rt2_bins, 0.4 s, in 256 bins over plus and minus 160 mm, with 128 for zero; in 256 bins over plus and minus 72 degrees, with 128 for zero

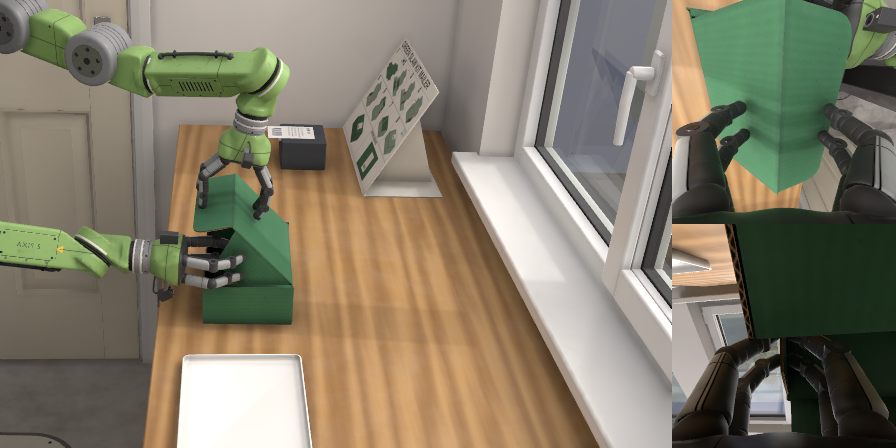R 582 -105 120, 100 -2 -5, 2 100 5, 1, tips 19 -10 147, 18 7 146, -18 9 147, -18 -8 146. L 568 6 184, -20 -1 -98, -98 -3 20, 85, tips 18 51 147, 18 -50 147, -18 -50 147, -18 51 147. Base. Camera 598 -1522 954, 10 88 -47, 100 -7 7

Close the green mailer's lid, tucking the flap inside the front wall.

0 108 128 129 128 129 129 211 128 116 128 128 139 129 128 138 128 128 118 128 128 128 128 128 128 128 83 128 128 128 128 128 128 128 128 128 128 128 128 128 128 128
